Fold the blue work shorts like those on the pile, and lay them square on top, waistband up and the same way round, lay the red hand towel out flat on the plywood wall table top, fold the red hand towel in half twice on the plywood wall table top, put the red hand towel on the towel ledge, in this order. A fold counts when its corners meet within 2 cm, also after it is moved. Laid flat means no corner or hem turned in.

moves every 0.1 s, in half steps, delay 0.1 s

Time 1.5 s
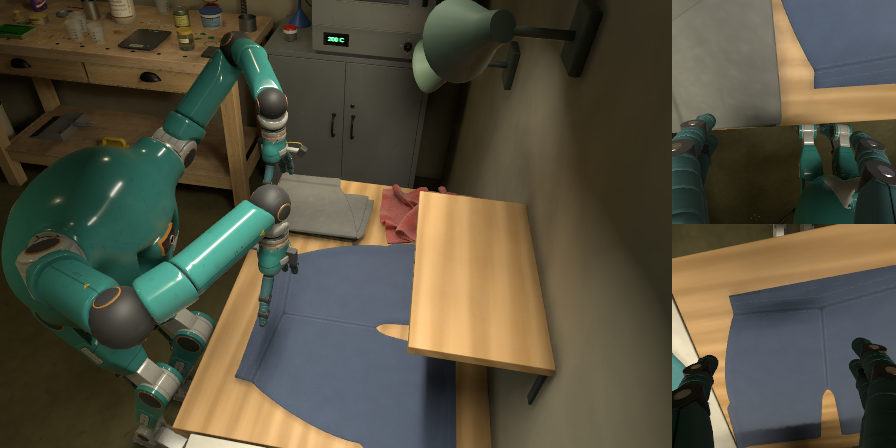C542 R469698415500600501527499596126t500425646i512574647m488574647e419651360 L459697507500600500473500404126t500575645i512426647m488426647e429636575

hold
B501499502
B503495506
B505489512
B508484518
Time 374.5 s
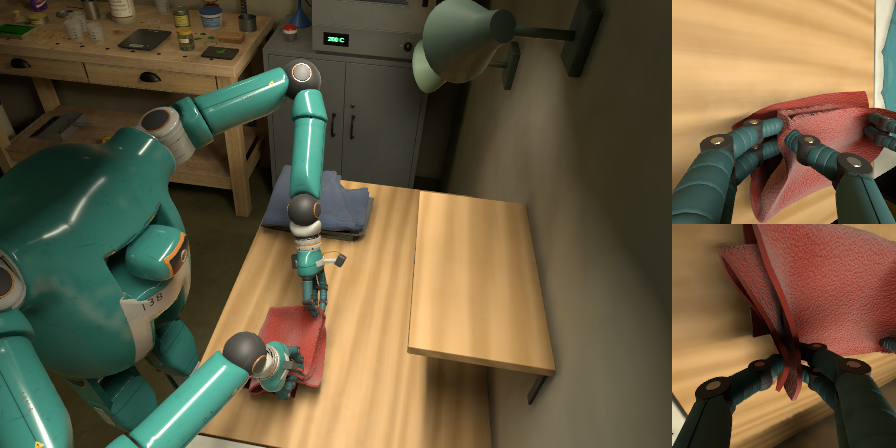C542 R478728385529588539506458591001t500493642i512511646m488512646e412678307 L488725425513587453474457413000t500508643i512491645m488492645e476626511

R507500494 L510500494 B495500503
R508500493 L513500491500502500500 B494499503
R511500490 L514500489 B493499504
R515500487500502500500 L515500487500502500500e507488477 B492500504
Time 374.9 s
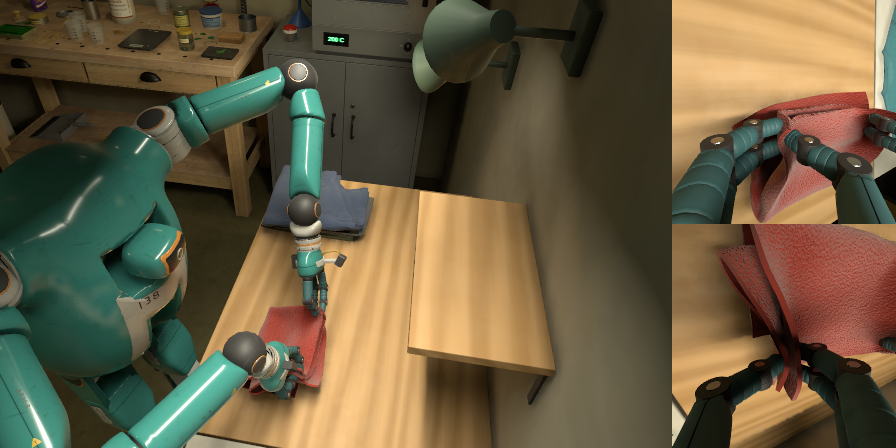C542 R478728385529588539506458591001t500493642i512511646m488512646e411678308 L488725425513587453474457413000t500508643i512491645m488492645e474626510

R515500487 L519500489 B490500505
R517498488500502500500 L521500488500502500500 B489499506
R518500484 L520500485500502500500 B488499506
R519500483500502500500 L525498481498502499500 B488499506
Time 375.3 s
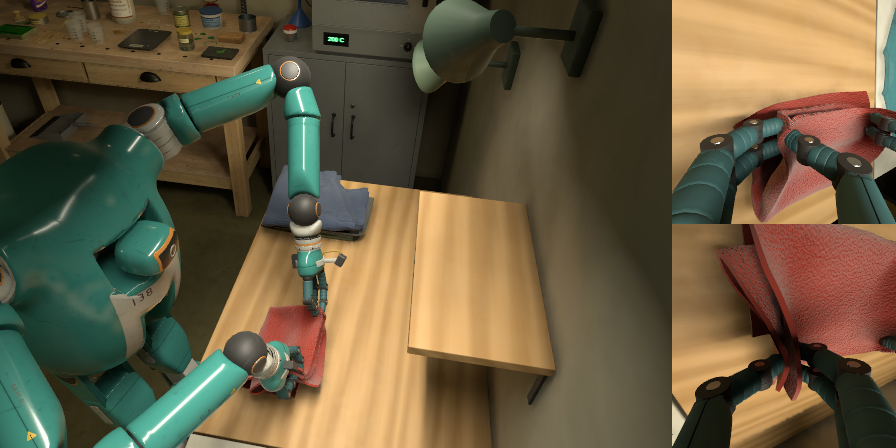C542 R478728385528588539506458591001t500493642i512511646m488512646e409677309 L488726426513587453474457413000t500508643i512491645m488492645e470623507

R522500482500504500500 L526500482500502500500 B487499507
R522500482 L528500482500504500500 B486499508
R522500482500502500500 L531500481 B485499508
R525500481500504500500 L532500480499502497500e508504473 B485499508
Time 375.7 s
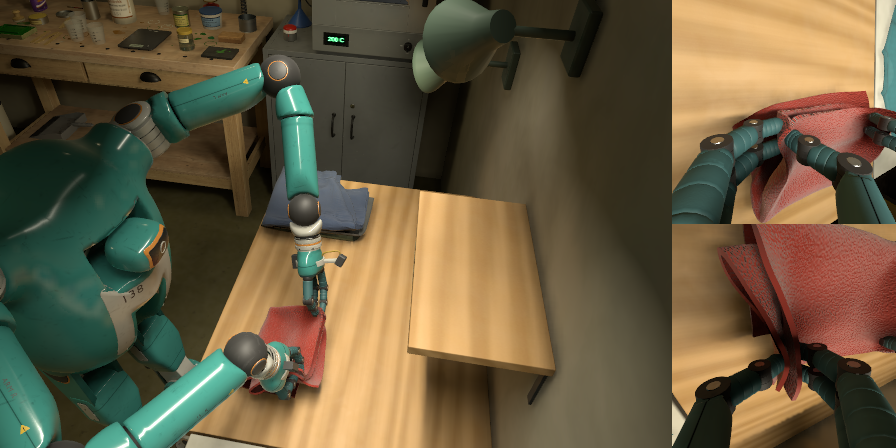C542 R478728385528588539506458591001t500493642i512511646m488512646e407676312 L488726425513587453474457414000t500508643i512491645m488492645e465621503

R525500479 L534500481501502498500e509516486 B484499508
R525498479499504497500 L534500479501502498500e508526497 B484499508
R525498479 L534502481500504500500e508530497 B484499508
R528498478500504500500 L534500479e509528495 B484499509
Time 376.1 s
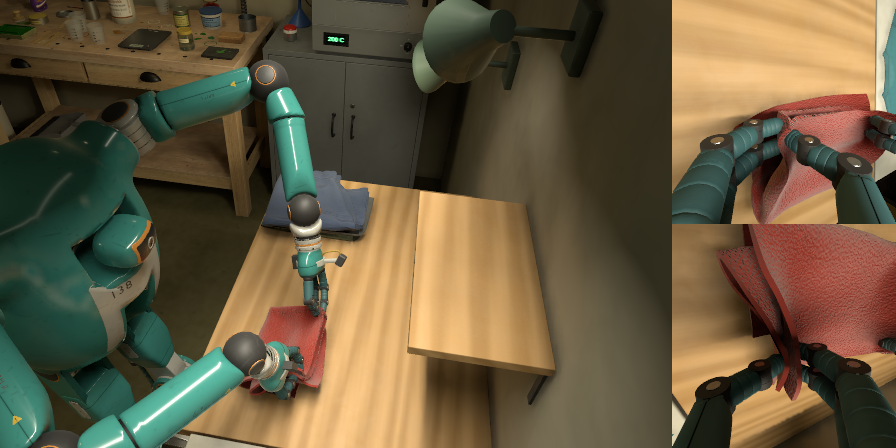C542 R478728385529587539506458591001t500493642i512511646m488512646e404676315 L488726425514587453474458413000t500508643i512491645m488492645e458624504

R528502478 L533500478500502500500 B483499509
R525502479500502500500 L532502480501502498500 B483499509
R525496479500504500500 L534496479499504497500 B484499508
R525500479500504500500 L533500478 B484499508
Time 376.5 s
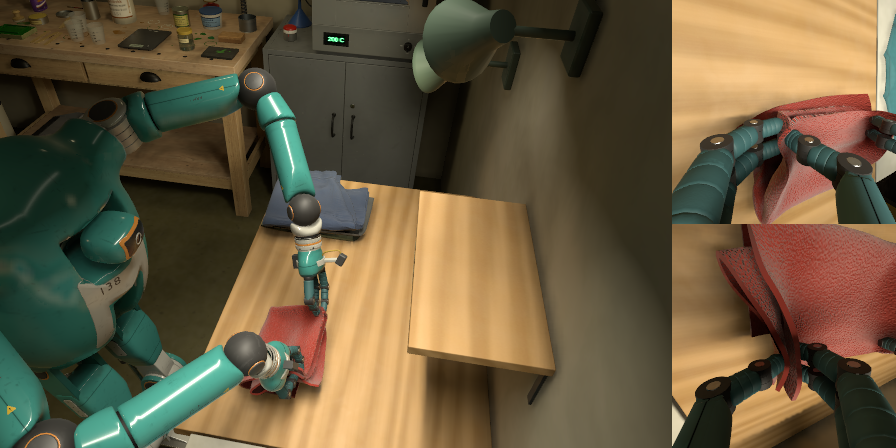C542 R478728385529588539506458590001t500493642i512511646m488512646e400675320 L488725425514587453474457413000t500508643i512491645m488492645e449632507

R525502479 L534502481500502500500 B484499508
R525500479500504500500 L531500481500504500500 B484499508
R524498478 L531500481 B485499508
R523500480498502499500 L528502482500502500500 B486499508
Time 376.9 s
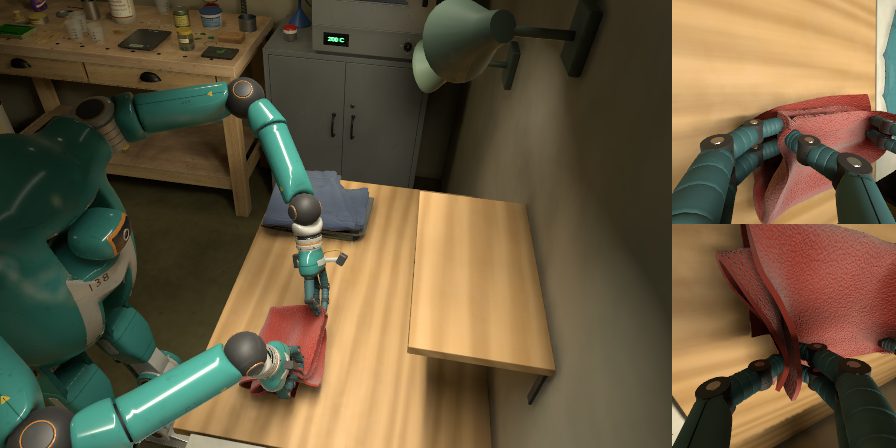C542 R478728385529587539506458590001t500493642i512511646m488512646e398674323 L488725425513587453474457414000t500508643i512491645m488492645e444636507

R523500480498502499500 L528500482501502498500 B486499508
R522502482500504500500 L527500484501502498500 B487499507
R518500484 L525500485500502500500 B488499506
R518500484500502500500 L522502486500502500500 B488499506
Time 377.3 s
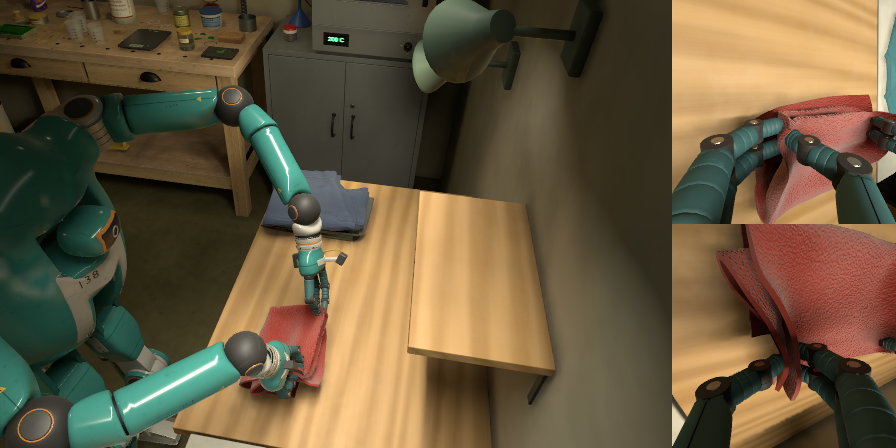C542 R478728385529587539506458590001t500493642i512512646m488512646e396674328 L488725425513587453474457413000t500508643i512492645m488492645e436642505

R518500486 L521502488 B489499506
R515500487500502500500 L519498489500502500500 B491500505
R512500488 L518500491 B492500504
R511500490 L515502492 B493500503
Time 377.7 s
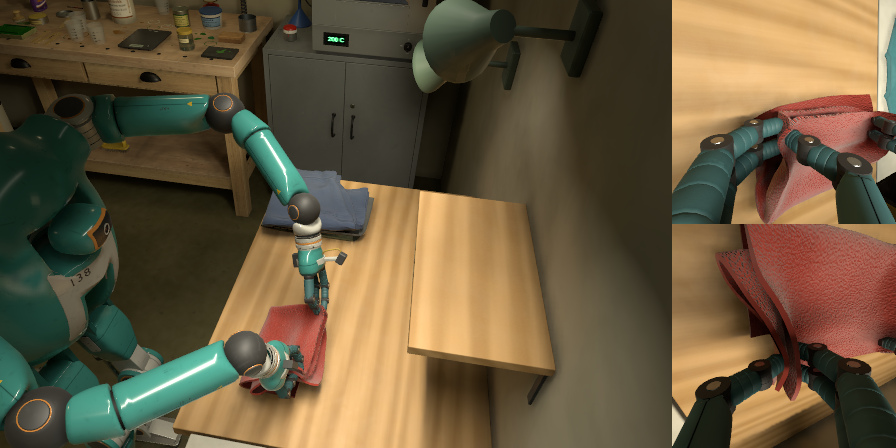C542 R478728386529587539506458590001t500493642i512512646m488512646e395673330 L488725426513587453474457413000t500508643i512492645m488492645e432645503

R509500491498502499500 L512500493 B494499503
R508500493 L510498494501502498500 B495499503
R505500494 L508500497 B496500502
R504500497 L505500498
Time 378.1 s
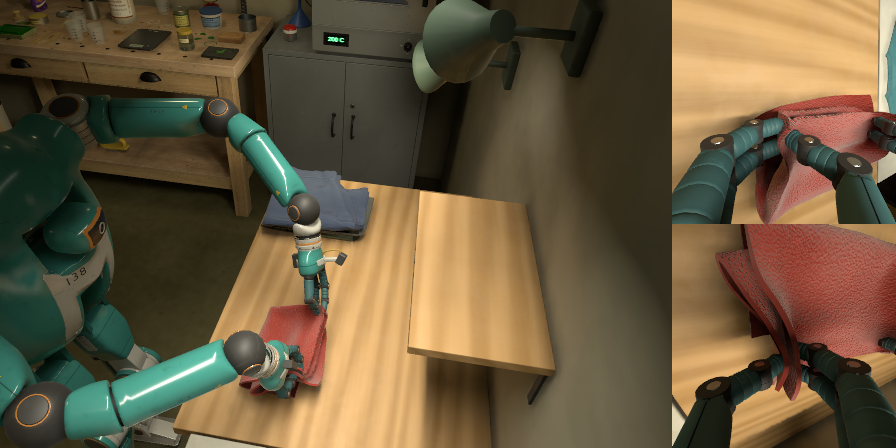C542 R478728386529588539506458591001t500493642i512512646m488512646e393673332 L488725426514587453474458413000t500508643i512492645m488492645e429647501

R503500499
hold
hold
hold
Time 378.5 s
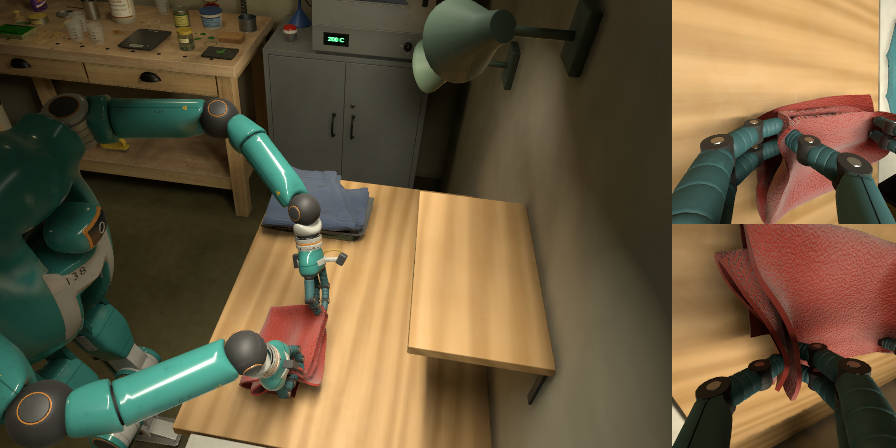C542 R479728386529588539506458591001t500493642i512512646m488512646e394673333 L488726426514587453474458413000t500508643i512492645m488492645e429647501

hold
hold
R500506500501500503500 L500506500502500501500
R500510500501500507500 L501510498505500504500
R502516501500500509500 L501516498507500508500
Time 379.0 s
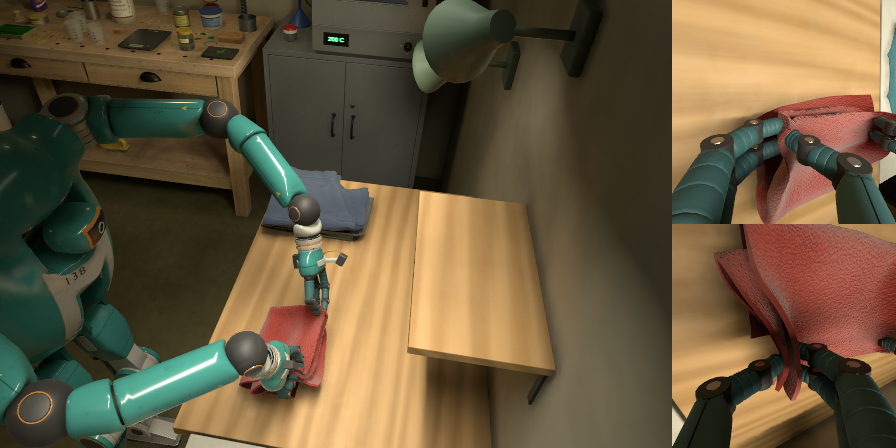C542 R479729386527588539507458590001t500493642i512512646m488512646e394673334 L488727425512588455474459413000t500508643i512492645m488492645e429648499

R502518501499500511500 L501518498507498508500
R501520498500500513500 L501520498507498508500
R500518500501500512500 L501518498507500508500
R502518501499502511500 L502520496507500508500
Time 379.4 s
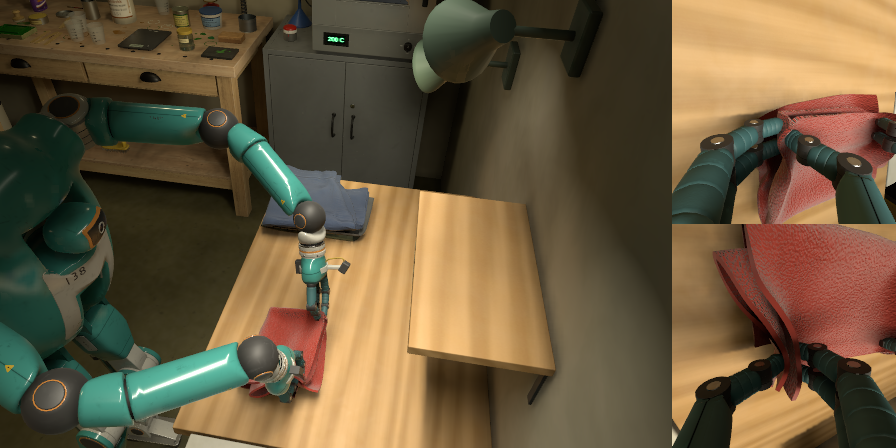C542 R479733386520590539510458590001t500493642i512512646m488512646e396673338 L488730425508591459477462411000t500508643i512492645m488492645e430650495

R502518501499502511500 L502520496507500508500
R502516501499500511500 L501516498507500508500
R500512500500500509500t500520488 L501512498506500505500
R500506500
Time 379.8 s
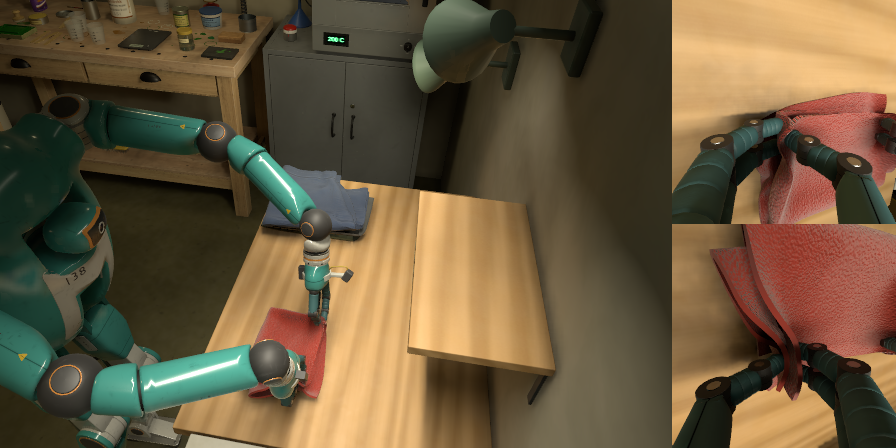C542 R479737386513591539514459590001t500493642i512511646m488512646e399673344 L489734425502593464479465409000t500508643i512491645m488492645e429654488

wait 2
Rm500479490 L500500500
Rt500514493i500485493m500484493
Rt500501500i500496498m500495498
Rt500491504i500503501m500503501
